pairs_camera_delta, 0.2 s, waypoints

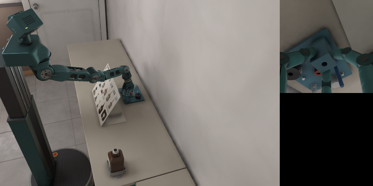R -103 16 1961, -16 63 76, -73 -59 34, 39, tips 0 -30 153, 19 11 153, -27 16 153. Base. Camera 1377, 3 -75 -66

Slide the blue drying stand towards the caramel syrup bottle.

position x=+0 y=+0 z=+0 grip=-4 thumb thumb_x=+0 thumb_y=+0 thumb_z=+0 index index_x=-5 index_y=-3 index_z=+0 middle middle_x=+0 middle_y=+0 middle_z=+0 | base forward=+0 left=+0 turn_left=+0.0
